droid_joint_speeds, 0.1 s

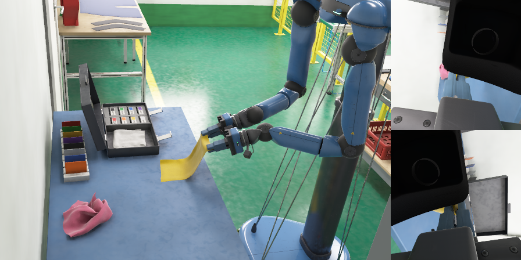R joints -36 -14 106 -54 -39 -29, 504 -50 142, 94 5 -35, 35 -2 94, 9. L joints -32 -15 107 -47 -32 -37, 507 53 143, 93 -12 -35, -35 1 -94, 2. Torso joints 745. Base. Camera 977 1517 1102, -23 -84 -50, -97 22 8

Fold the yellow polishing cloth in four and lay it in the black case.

[0.20, 0.18, 0.45, 1.00, -0.51, -1.08, 0.94, 0.15, 0.20, 0.43, 0.92, -0.64, -0.95, 0.99, 0.000, 0.000, 0.000, 0.00]
